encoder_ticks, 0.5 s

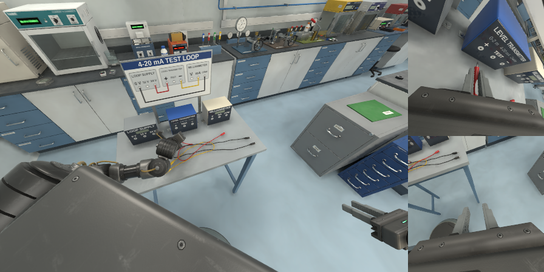R joints 45 89 -66 132 -29 -10 -100, 429 -362 167, 54 46 -71, 64 -76 0, 30. L joints 11 42 -50 119 62 -68 -124, 519 379 62, 76 30 -58, 62 -61 50, 11. Torso joints 816. Head 25 49. Camera 121 32 659, 59 27 -76, 42 -91 0
2557,3058,1300,3545,1722,1931,912,30,2173,2524,1481,3399,2749,1272,633,11,816,2330,2609

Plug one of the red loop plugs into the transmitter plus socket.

2557,3058,1300,3545,1721,1930,913,30,2164,2548,1537,3379,2573,1269,779,0,816,2330,2609
